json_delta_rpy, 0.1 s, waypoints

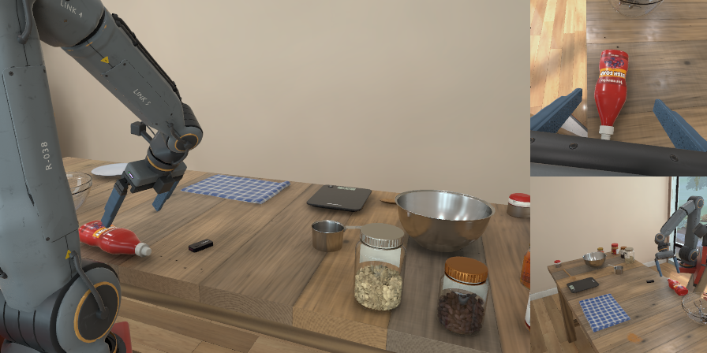R 198 379 103, -35 53 -78, 85 53 -2, 128. Camera 158 -566 435, 35 90 -27, 93 -37 -1

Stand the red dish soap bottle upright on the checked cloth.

{"arm": {"position": {"x": -23.3, "y": 3.0, "z": -5.7}, "rotation": {"roll": -0.3, "pitch": -1.0, "yaw": 1.7}}}
